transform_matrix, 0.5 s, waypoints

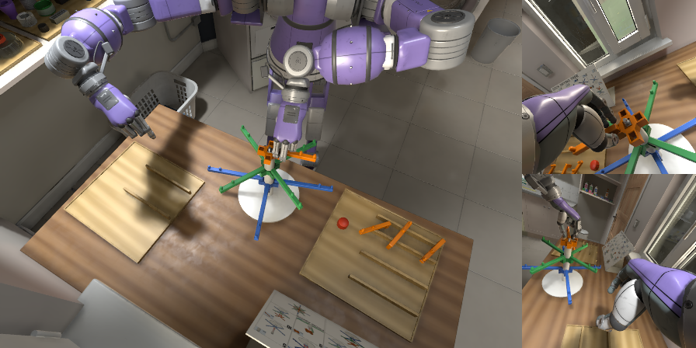R 479 -384 317, -11 24 -97, 68 73 10, 29, tips 15 16 125, 15 77 125, 6 43 74, -10 40 66. L 472 -32 277, 4 -2 -100, -100 4 -4, 18, tips 14 -30 124, 24 -62 125, 6 -63 125, -10 -42 56. Base. Camera 930 -16 918, -51 -8 -86, -14 99 -1
right matrix: -0.728 0.677 -0.108 0.479 0.642 0.729 0.238 -0.384 0.240 0.104 -0.965 0.317; gripper: 0.029; thumb: 0.015 0.016 0.125; index: 0.015 0.077 0.125; middle: 0.006 0.043 0.074; ring: -0.010 0.040 0.066
left matrix: -0.041 -0.998 0.042 0.472 -0.999 0.041 -0.015 -0.032 0.013 -0.042 -0.999 0.277; gripper: 0.018; thumb: 0.014 -0.030 0.124; index: 0.024 -0.062 0.125; middle: 0.006 -0.063 0.125; ring: -0.010 -0.042 0.056
base: 0.000 0.000 0.000

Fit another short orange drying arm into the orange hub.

right matrix: -0.728 0.677 -0.108 0.479 0.642 0.729 0.238 -0.384 0.240 0.104 -0.965 0.316; index: 0.015 0.078 0.126; ring: -0.010 0.040 0.067
left matrix: -0.041 -0.998 0.041 0.472 -0.999 0.041 -0.015 -0.029 0.013 -0.042 -0.999 0.283; gripper: 0.024; thumb: 0.015 -0.027 0.124; index: 0.024 -0.065 0.126; middle: 0.006 -0.066 0.126; ring: -0.010 -0.040 0.065
